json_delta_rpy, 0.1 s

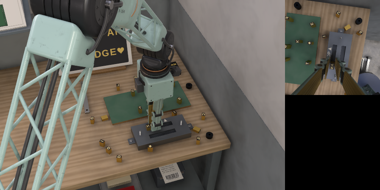R 778 153 52, 1 1 -100, -59 -80 -1, 21. Base. Camera 30 -366 1077, 57 43 -70, 59 -81 -1

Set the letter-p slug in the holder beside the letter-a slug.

{"arm": {"position": {"x": 1.7, "y": -4.9, "z": 6.2}, "rotation": {"roll": -0.3, "pitch": 0.0, "yaw": -0.8}}}
